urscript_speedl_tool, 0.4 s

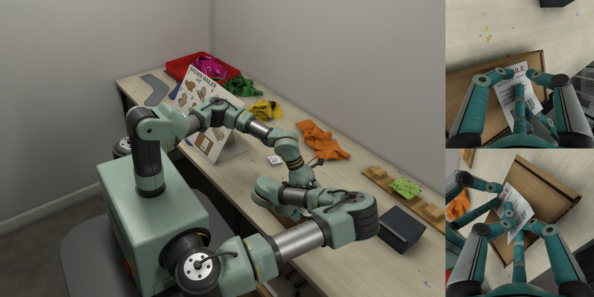R 280 893 772, 55 74 38, -58 67 -46, 5, tips 0 -15 145, 9 3 146, -6 2 146. L 347 894 808, 47 82 -34, 66 -58 -48, 24, tips 0 21 147, 17 -10 146, -17 -10 147. Base. Camera 984, 2 63 77, 100 -3 0

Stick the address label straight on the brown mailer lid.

speedl(in_tool([0.000, 0.000, 0.000, 0.00, 0.00, 0.00]), a=5) # right
rq_move(127) # right
set_thumb([0.000, -0.076, 0.004]) # right
set_index([0.053, 0.037, 0.001]) # right
set_middle([-0.083, 0.057, -0.007]) # right
speedl(in_tool([0.000, 0.000, 0.000, 0.00, 0.00, 0.00]), a=5) # left
rq_move(199) # left
set_thumb([0.000, 0.000, 0.000]) # left
set_index([0.000, 0.000, 0.000]) # left
set_middle([-0.003, -0.002, -0.001]) # left
set_base([0.000, 0.000, 0.000])
